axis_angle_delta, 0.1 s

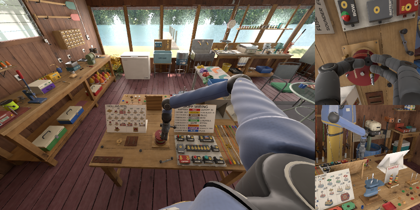R 636 -313 106, 0 0 -100, -80 60 0, 13, tips 0 -18 158, 15 17 160, -15 17 160. Base. Camera 137 -40 936, 72 -28 -63, -37 -93 0

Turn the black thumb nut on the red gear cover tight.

position: -0.1 0.0 -0.1; rotation: 0.01 0.01 -1.00 10.5; gripper: 1.6; thumb: 0.0 -0.2 0.0; index: 0.0 0.2 0.0; middle: 0.0 0.2 0.0
base: 0.0 0.0 0.0
